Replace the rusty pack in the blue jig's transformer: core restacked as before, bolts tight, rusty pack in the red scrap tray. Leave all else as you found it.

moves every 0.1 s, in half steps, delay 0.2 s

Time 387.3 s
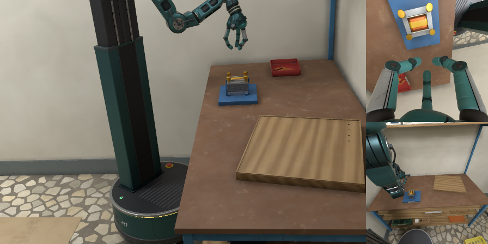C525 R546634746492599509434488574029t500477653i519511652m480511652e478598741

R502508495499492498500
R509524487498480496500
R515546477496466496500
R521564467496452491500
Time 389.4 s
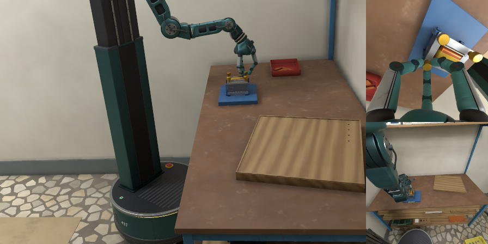C525 R554664734500600500402500519017t500484653i515509653m485508653e471601734

R500500500500506500500t500512494i486492492m515492491
R498502501501540502500t500519489i477487484m524486483
R498500501501578502500t500521487i475485482m526485481
R498500501498600501500
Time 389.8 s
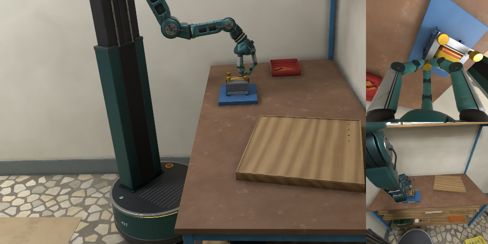C525 R554664734500600500405500531014t500485653i514508652m487507652e472601735

R498498501498608501500
R498498501500612500500
R498498501500612500500
R498498501498612501500
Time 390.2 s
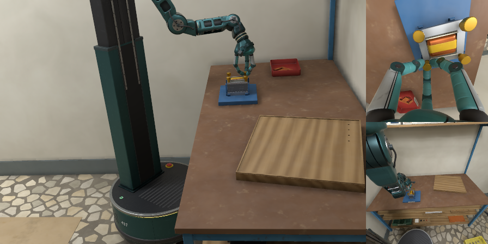C525 R554664734500600501452499588013t500485652i513508651m487507652e481597739

R501498502498608501500
R500498500498582501500
R498498501501550502500
R498498501501532502500
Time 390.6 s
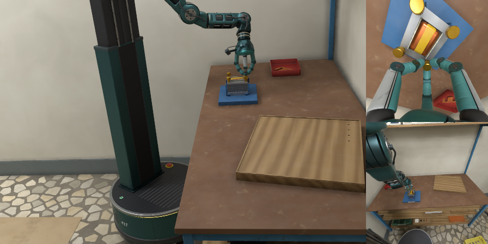C525 R554664734501600499523501597013t500485652i513508651m487507652e496586741

R498498501500528500500
R498498501500528500500
R498498501501528502500
R501498502501528502500
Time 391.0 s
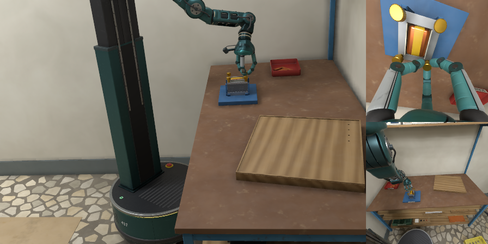C525 R554664734500600499544500590013t500485652i513508651m487507652e501582741

R500500500500498500500
hold
hold
hold
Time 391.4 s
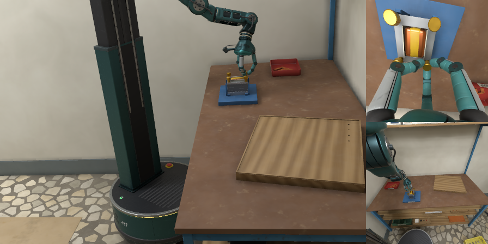C525 R554664734500600499547500588013t500485652i513508651m487507652e502580741

hold
R498498501t500517491i479488487m521487486
R498496501t500507497i491495495m509494495
Rt500499500i501500500m500500501
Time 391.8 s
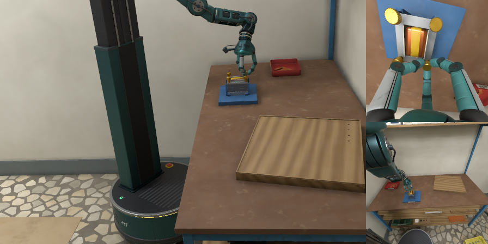C525 R554664734500600500547500588013t500485652i513508651m487507652e502581741

Rm499500500
Rt500499500i501501500m499501500
Rt500499499i501501499m499501499
Rt500496499i504502500m496502499
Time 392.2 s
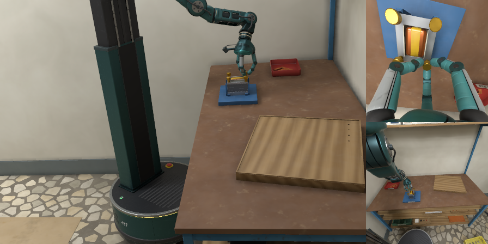C525 R554664734500600499547500588018t500483653i515509652m485509653e502581741

R500498500500494500500t500495499m495503499
R502486499500468500500t500496501
R498474501500442500500t500498501m498501501
R487470502500432500500
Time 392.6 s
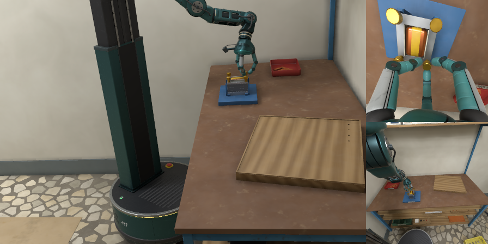C525 R554662734500600500538500592027t500478652i518511652m481511652e499583741

R477476503500432500500i501501500
R470488504499428498500
R468496503499424498500
R466500504500422500500
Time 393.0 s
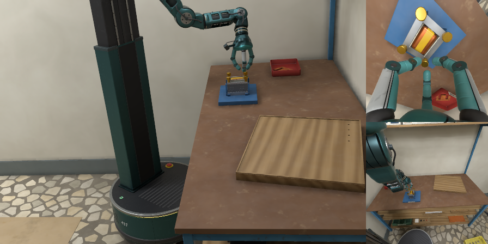C525 R550658735500600500488500599028t500477653i519511652m480511653e483595740

R466500504500422500500
R466500504500422500500
R466500504500422500500
R466502504500422500500
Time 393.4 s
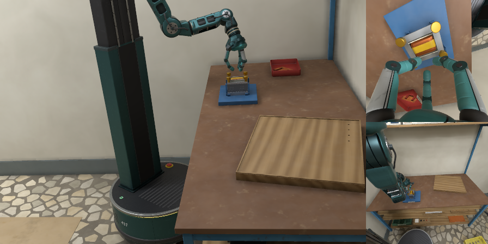C525 R543657735500600500436500577029t500477653i520511652m480511653e467603737

R466504504500424500500
R470512504500432500500
R475520504502442499500
R485526501502464499500
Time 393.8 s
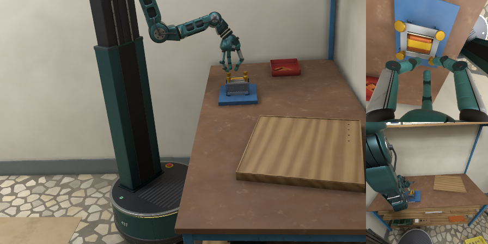C525 R536659737500600499405500532029t500477653i520511652m480511653e454606734

R493526499
R500516500
hold
hold
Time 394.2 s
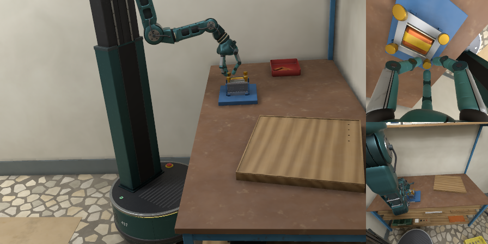C525 R534663737501600500401500516029t500477653i520511652m480511653e451606733

hold
R500502500t500505500i496498501m505497500
hold
R500502500t500505500i496498500m505497500
Rt500505500i495497500m505497500
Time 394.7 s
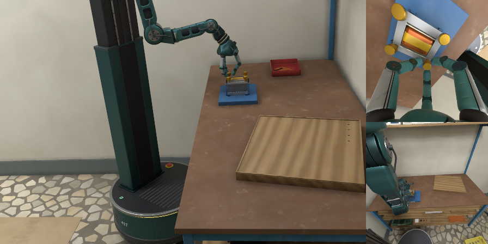C525 R534664737501600500401501517022t500481653i518510653m483510653e451606733

Rt500505500i495497500m505497500
Rt500501500i499499500m503498500
Rt500508496i489494494m511494494
R500502500499506503500t500516491i480488486m520488486
R500502500499540503500t500522487i473484480m527484479
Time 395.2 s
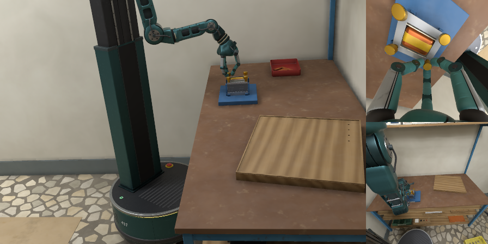C525 R534664737501600500401501517016t500484653i515509654m486508654e451606733

R498500501500576500500i474485482m526485481
R498498501500594500500
R498498501500598500500t500520488
R498500501500600500500
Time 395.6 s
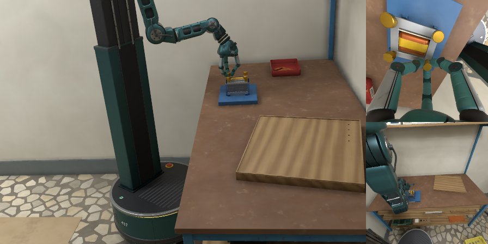C525 R535664737500600500414500551013t500485652i514508652m488507652e455605735

R498498501500600500500
R498498501499598503500
R498498501499594503500
R498498501501572502500
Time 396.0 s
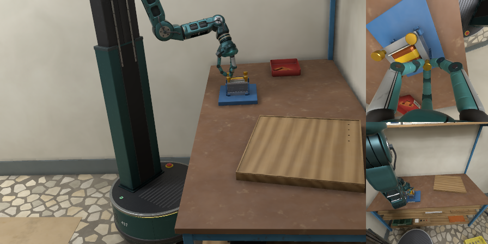C525 R535664737501600500470500595013t500485652i514508652m488507652e466603738

R498498501500548500500
R498498501500536500500
R498498501501534502500
R499498503501534502500
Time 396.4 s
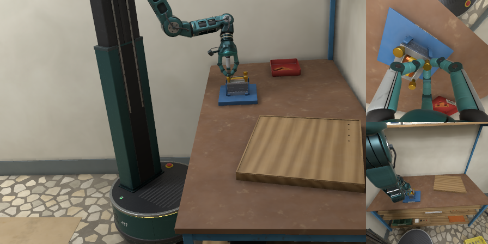C525 R535664736501600500517500599013t500485652i514508652m488507652e473600740

R499498503501530502500
R496498502500520500500
R498500501500498500500
hold
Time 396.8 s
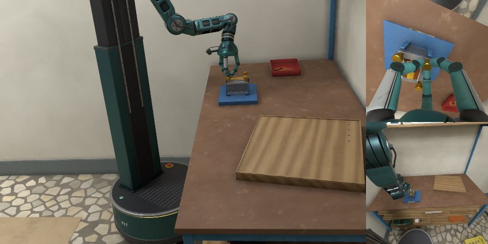C525 R535664736500600500538500592013t500485652i514508652m488507652e477599740

hold
hold
hold
R498498501t500517491i479487486m522487485
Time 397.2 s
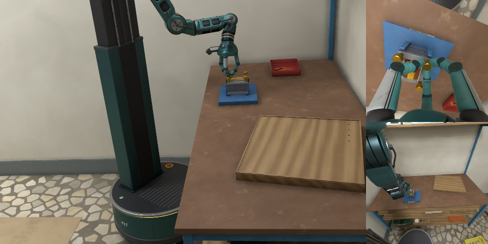C525 R535664736500600500536500593013t500485652i514508652m488507652e476599740

R498496501t500507497i490494495m510494495
Rt500499500i500500501m500500501
Ri501501500m499500500
Rt500499499i501501499m499501499
Rt500499499i502501499m499501499
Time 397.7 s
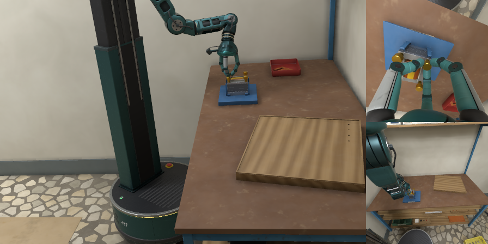C525 R535664737500600500536500593016t500483653i515509653m486508654e476599740

Rt500496500i504502500m497502499
R500498500500494500500t500494500m494503499
R500486500500468500500t500496500i503502500
R501474497500442500500t500498500m497502500
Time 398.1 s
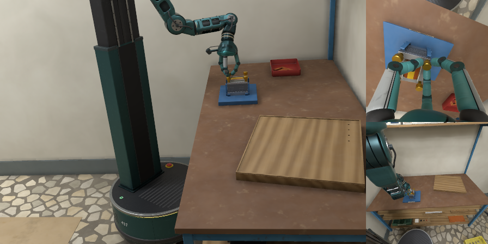C525 R534663737500600500535500594022t500480652i517510652m484509653e476599740

R499472489499432498500
R496476479499432498500
R495486471500430500500
R495496469500426500500
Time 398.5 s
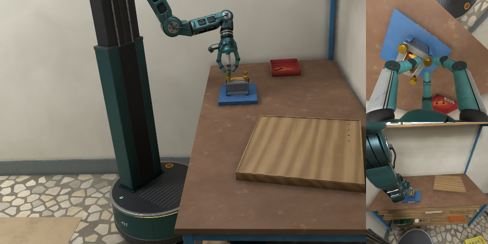C525 R534659735500600500495500600029t500477652i520511652m480512652e468602738

R495502469500422500500
R495500467500422500500
R495500467499422498500
R495502467499424498500
